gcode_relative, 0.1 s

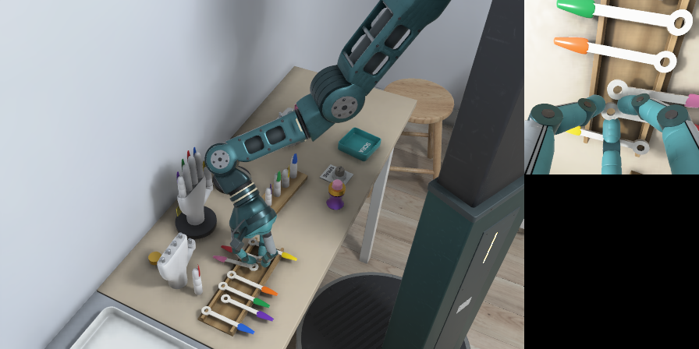R 130 370 37, -19 -1 -98, 98 10 -19, 16, tips 0 -17 154, 14 8 154, -14 8 154. Base. Camera -475 801 997, 59 -42 -69, -59 -81 0

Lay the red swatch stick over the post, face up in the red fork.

G91 G1 X-0.2 Y0.1 Z0.7 A0.5 B-0.6 C0.0 S1.0
